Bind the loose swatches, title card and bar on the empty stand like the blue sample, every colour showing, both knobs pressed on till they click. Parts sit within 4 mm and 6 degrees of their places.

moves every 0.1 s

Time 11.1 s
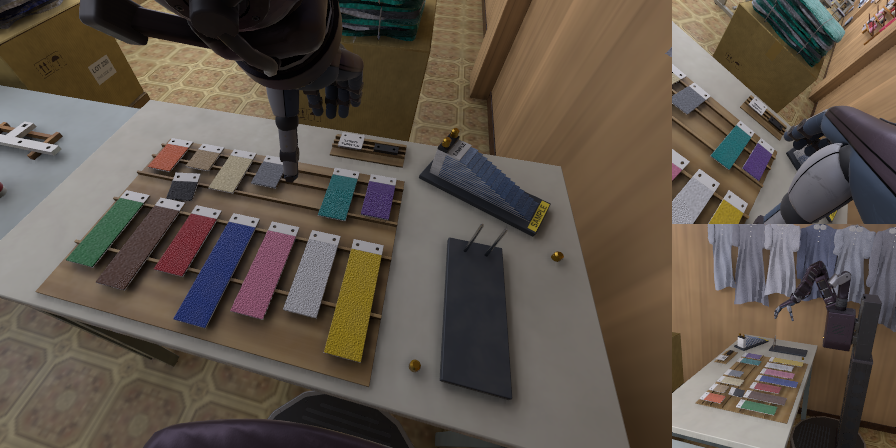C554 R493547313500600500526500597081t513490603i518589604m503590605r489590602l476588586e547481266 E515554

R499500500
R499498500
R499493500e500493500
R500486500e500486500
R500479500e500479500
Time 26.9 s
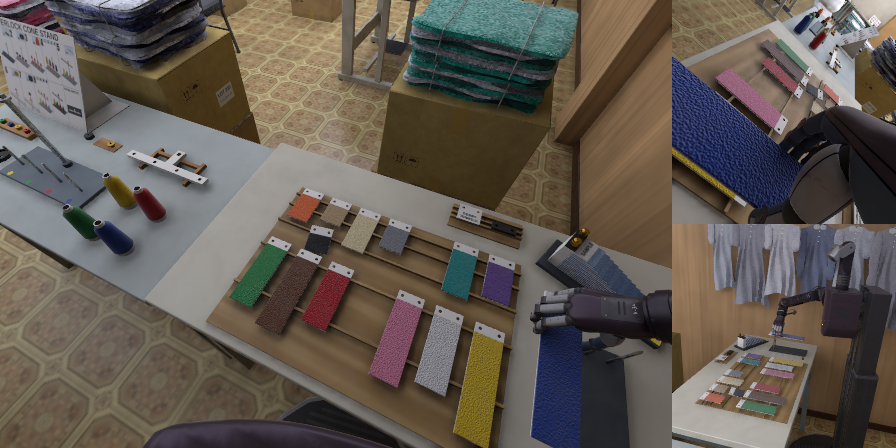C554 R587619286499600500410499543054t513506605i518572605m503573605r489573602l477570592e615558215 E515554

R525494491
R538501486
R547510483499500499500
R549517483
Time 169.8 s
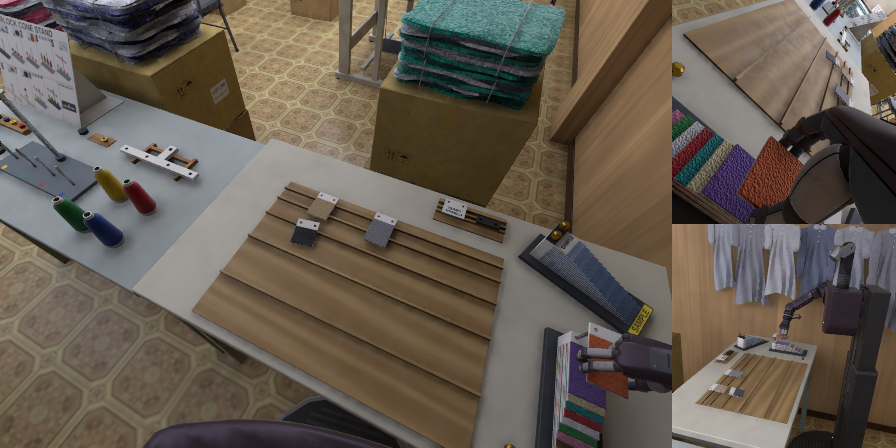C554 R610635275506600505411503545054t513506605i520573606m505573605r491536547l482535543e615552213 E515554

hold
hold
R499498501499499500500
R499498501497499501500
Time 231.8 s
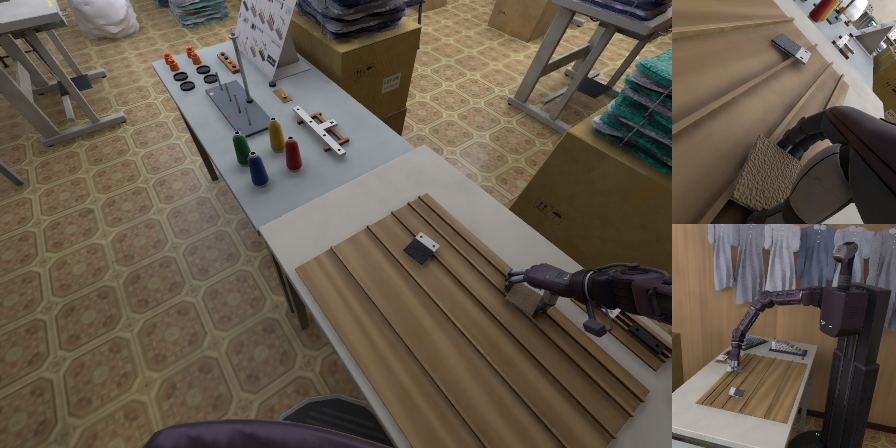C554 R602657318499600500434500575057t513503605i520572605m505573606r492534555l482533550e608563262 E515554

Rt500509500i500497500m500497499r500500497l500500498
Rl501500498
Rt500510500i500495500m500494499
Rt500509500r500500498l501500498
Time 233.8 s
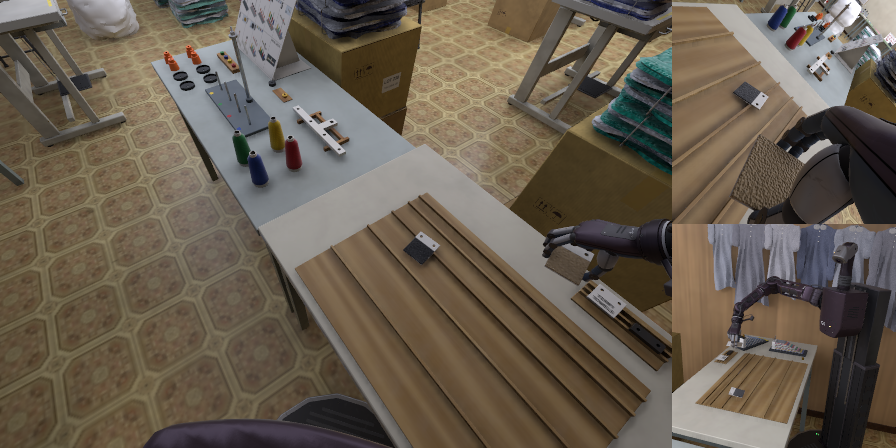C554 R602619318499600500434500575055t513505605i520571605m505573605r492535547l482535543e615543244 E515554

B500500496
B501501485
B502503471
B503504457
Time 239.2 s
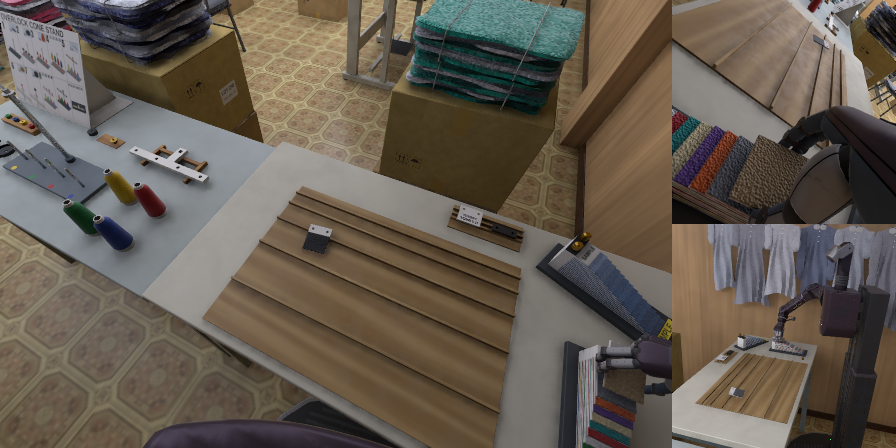C554 R621641275499600497416501555048t513508605i520570605m505567604r492536547l482535543e616554223 E515554

R498510500i499490500m500495500
R498506500t502507499i500492500m500497500
R499504499500500500500t502503500i500495500m500501501
Rt501500500i501498500m500504502r500499502l501499502
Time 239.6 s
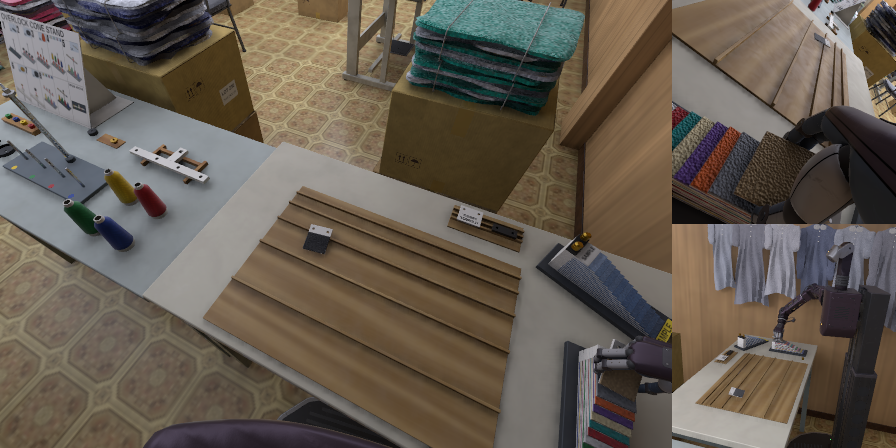C553 R621642275499600498416500555045t512509604i519568605m505564604r492536547l482535543e617555224 E515554

Rr500499504l501499504
Rr500499505l501498505
Rr500499505l500499504
hold
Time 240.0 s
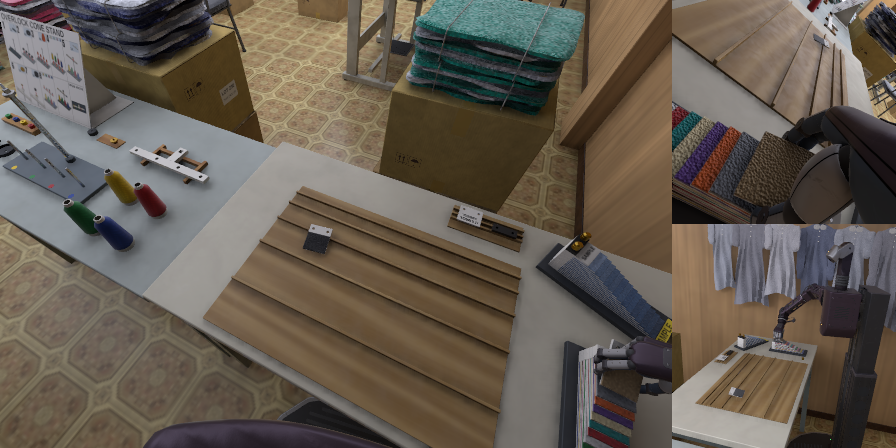C553 R621642275499600498416500555047t512507604i520568605m505564604r492534551l482533547e617555224 E515554

R499502499t500501500i500499500m500502501r500500501l500501500
R499501500t500501500i499500500m500499500r500500498l500500499
R499500500t500498500i500502500m500502500r500500498l500500499
Rt500496500i500505500m500504500l500500499
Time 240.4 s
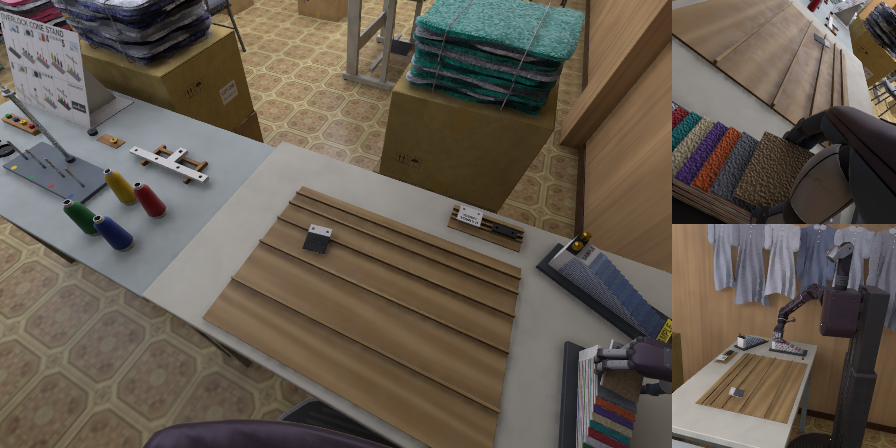C554 R621642275499600498416500555048t512507604i520569605m505564603r492534551l482533547e616555224 E515554

R499499499501500500500t500489500i500511500m500515501r500501500
R499496500503501499500i500511500m500519501r500500502l500500501
R498494500505501498500t500494500m500520501
R498493500506501497500t500499500m500508500r500499502
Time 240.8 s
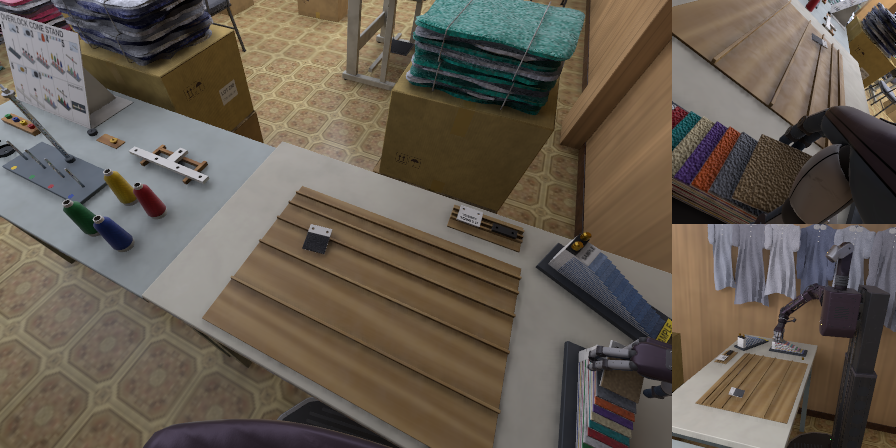C554 R620641275500600501417499555073t512496604i520581605m505583605r492534552l482533548e616554221 E515554

R499494499506501497500m500499501r500500502l500500501
R499494500506502497500r499500502l501500502
R499494500506502497500
R499493500507501498500r500500501l500500501
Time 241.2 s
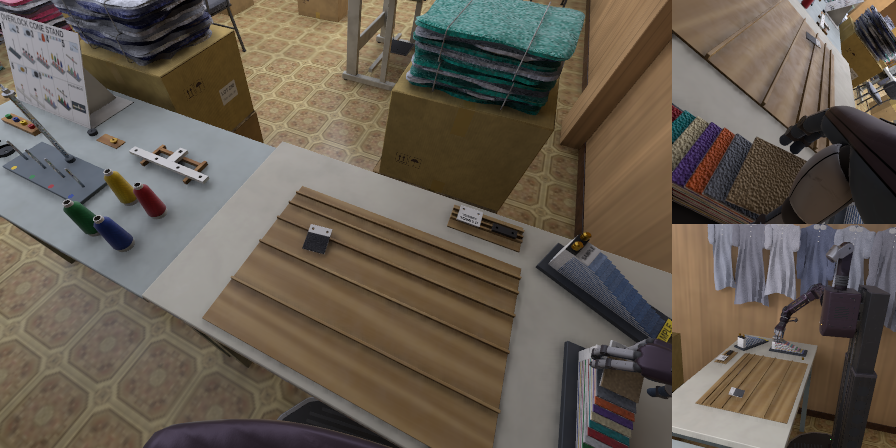C554 R620639275504599510418498557073t512497604i520581605m505582606r491534555l482533549e615553215 E515554

R499493500507501498500m500499500r500500501
R499493499507501497500
R498494500506502497500
R498495500506501497500
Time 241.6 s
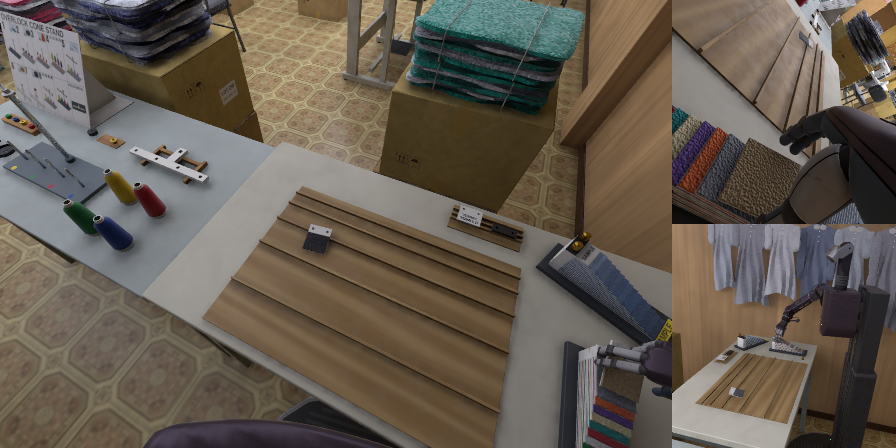C554 R621637275508598519419495558072t512497604i520581605m505581605r492534555l482533550e614553210 E515554

R499496500504501498500
hold
hold
hold
hold
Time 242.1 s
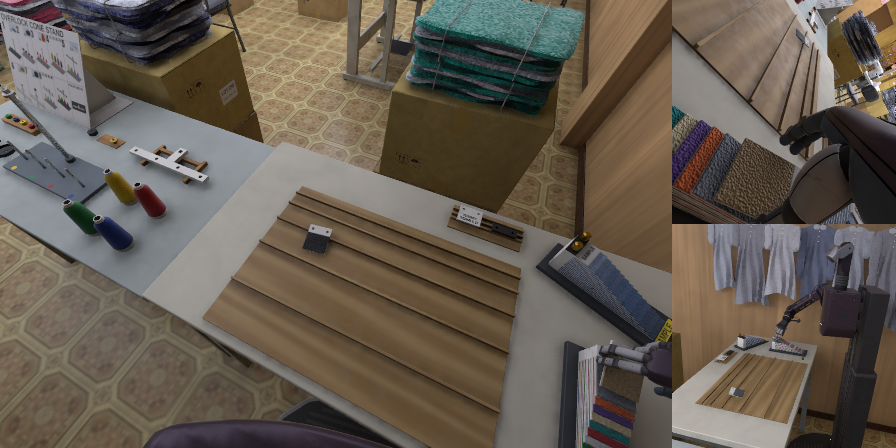C554 R621636275510597522419495558072t512497604i520581605m505581605r492534555l482533550e614553208 E515554

Rt501499500i499502500m500501500r500499504l501499501
Rt501496500i499505500m499504500r500501521l501497511
Rt500494499i498506499m499507500r498522542l499508532
Rt500494499i499505499m499507500r497549542l494535539
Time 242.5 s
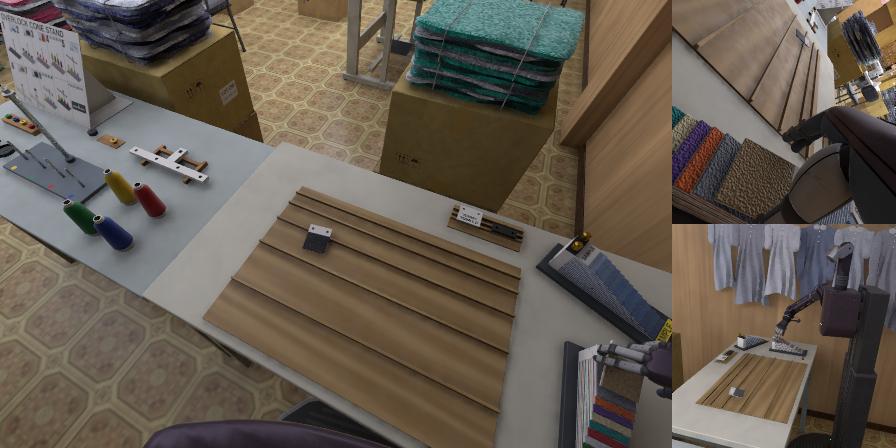C554 R621636275510597522419495558081t513492604i518587605m504586606r490541589l483533573e614553208 E515554

Ri499502499r497550525l493553525
Rr500537505
Rr501517498l499523495
Rl500510495
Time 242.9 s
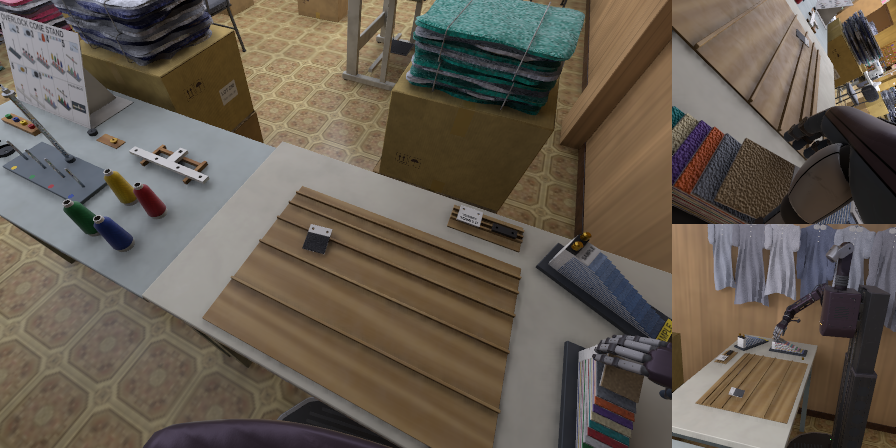C554 R621636275510597522419495558081t513489603i518589604m504589606r489589603l476583588e614553208 E515554

R499501500t500508501i500492501m499496499r500497499l501500500
R499504501501500500500i500492501r500496500
R500507501m500495500r500496500l500499501
R500508501m500499500r500496500l500498501
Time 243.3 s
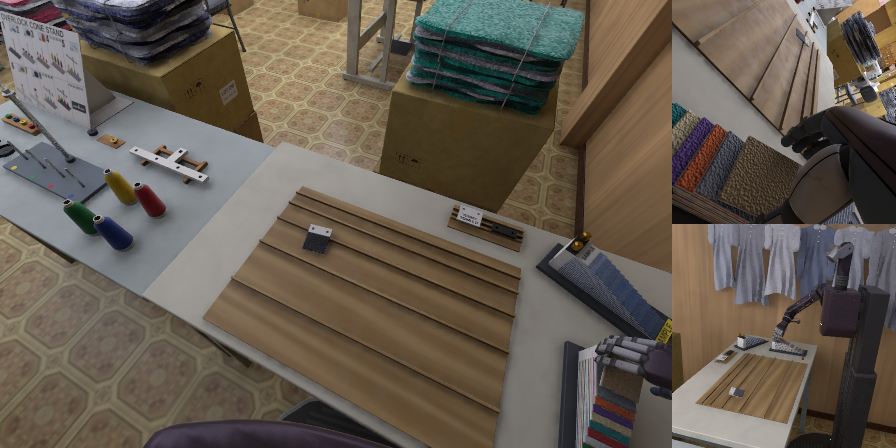C554 R621638275509597523419494558073t513497604i518581605m503584605r489585602l477584588e614553209 E515554

R500506501500501500500m500496500
R500503501m500497500
hold
hold
hold
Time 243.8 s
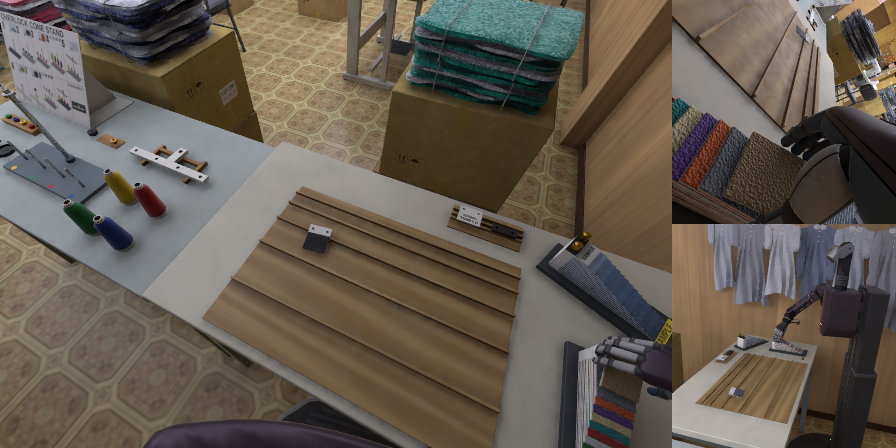C554 R621639276509597523420494559071t513497604i518581605m503581605r489582602l477582589e614553211 E515554

Rt500506500i500494500m500489500r500489500l500493503
hold
Rt500506500i500494500m500495500r500496500l500492502
Rt500506500i500494500m500501500r500502500
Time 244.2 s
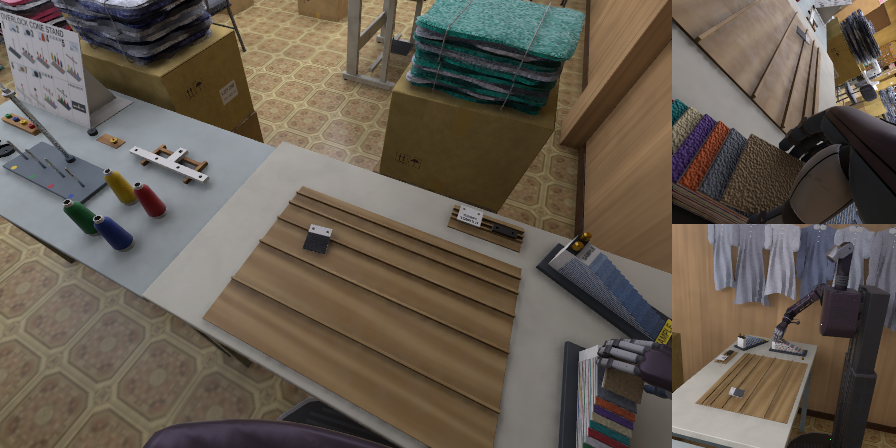C554 R621639276509597523419494559059t513503604i518574605m503574605r490576602l477573592e615553210 E515554

Rt500504500i500498500m500499500r500499500l500496500
Rt500507501i500497501m500496500r500499500
Rt500511500i500495500m500494499r500497500
hold
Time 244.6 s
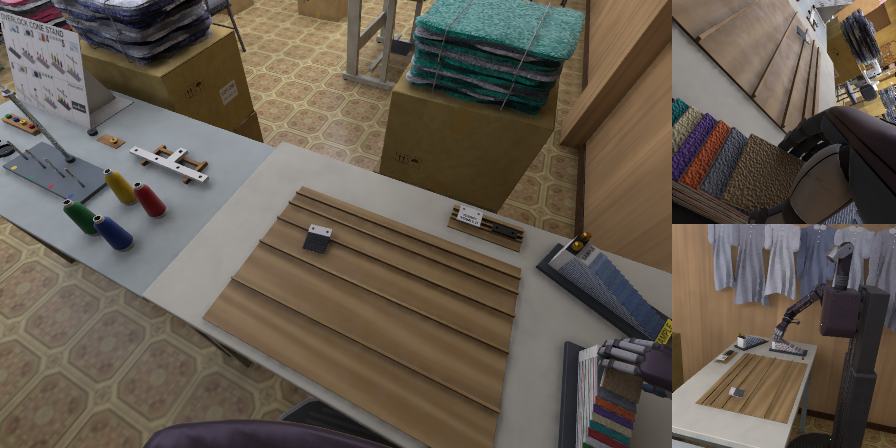C554 R621639276509597523419494559055t513506605i518572606m503574605r490577602l477571592e615553211 E515554

Rt500511500i500494500m500493500r500497500l500499500
Rt501512500m500493500r500496500l500498500
hold
Rm500493499
Rr500496500
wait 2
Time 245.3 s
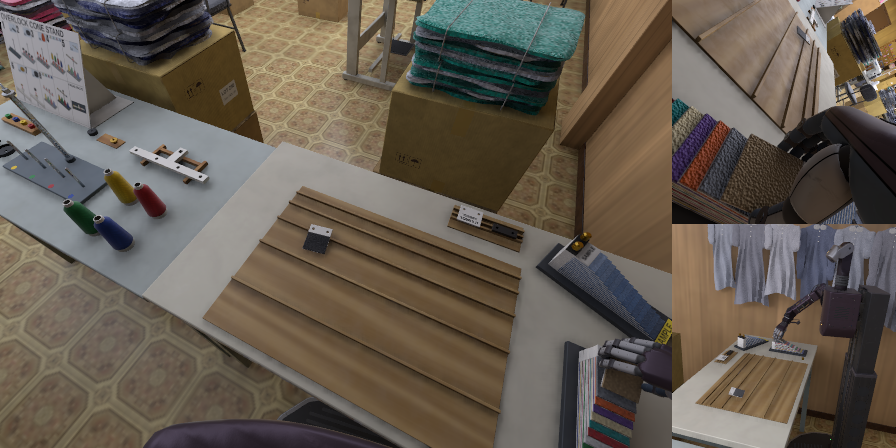C554 R621639276510597523419494559054t513506605i518572606m503574605r490576602l477569592e615553211 E515554

R500499500496500501500
R500497501491500503500
R500497501488500504500t501512499m500495500r500498500
R501497501488500504500t500510498i500493499m500493499r500498500l500498500
